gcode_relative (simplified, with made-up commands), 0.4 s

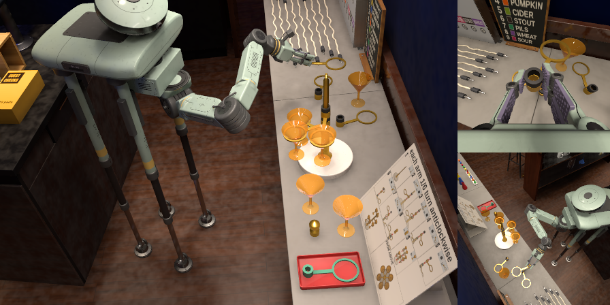R 644 335 1052, 64 53 -56, 64 -77 0, 29. Base. Camera 1136 -1261 2209, -36 62 -70, 91 39 -12

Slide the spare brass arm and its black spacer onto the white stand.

G91 G1 X35.5 Y-72.9 Z55.0 A0.0 B0.5 C-6.8 S0.0
M100 (base) -0.1 0.3 0.0
